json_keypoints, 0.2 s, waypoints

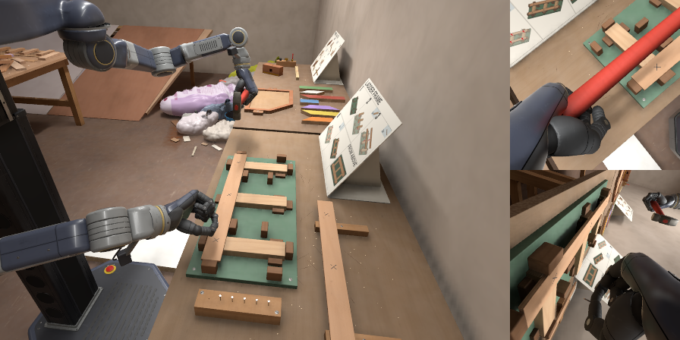R 501 -118 97, 90 12 -42, -13 99 1, 0, tips 17 40 106, 19 51 108, 7 45 63, -10 43 56, -22 42 51. L 456 436 164, -46 -16 -88, -88 23 41, 0, tips 35 -65 102, 21 -42 64, 5 -40 64, -10 -36 60, -22 -34 57. Base. Camera 616 -606 573, -7 83 -55, 99 10 3
{"right": {"points": [392.6, -133.3, 147.6, 501.9, -128.3, 97.2, 499.2, -108.5, 97.4], "thumb": [17.3, 40.0, 106.2], "index": [19.1, 51.3, 108.0], "middle": [6.5, 44.8, 63.0], "ring": [-9.9, 42.5, 56.0], "little": [-21.7, 41.6, 51.0]}, "left": {"points": [510.7, 455.3, 269.0, 447.3, 438.1, 168.1, 464.9, 433.4, 159.9], "thumb": [34.7, -65.0, 101.8], "index": [20.5, -42.1, 63.8], "middle": [5.2, -40.3, 64.2], "ring": [-9.8, -36.3, 60.0], "little": [-21.8, -34.2, 57.0]}, "base": [0.0, 0.0, 0.000]}

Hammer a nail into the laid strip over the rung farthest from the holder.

{"right": {"points": [388.0, -95.2, 146.4, 497.8, -85.6, 97.9, 494.4, -65.9, 98.2], "thumb": [17.8, 43.9, 104.3], "index": [19.2, 48.9, 106.7], "middle": [6.5, 44.8, 64.9], "ring": [-9.9, 42.6, 57.9], "little": [-21.7, 41.1, 52.5]}, "left": {"points": [510.4, 456.7, 270.2, 447.4, 437.7, 169.3, 465.0, 432.9, 161.2], "thumb": [34.7, -65.6, 102.1], "index": [20.8, -46.1, 56.7], "middle": [5.2, -47.3, 58.2], "ring": [-10.6, -43.3, 53.1], "little": [-21.8, -41.1, 48.9]}, "base": [0.1, 0.1, 0.000]}
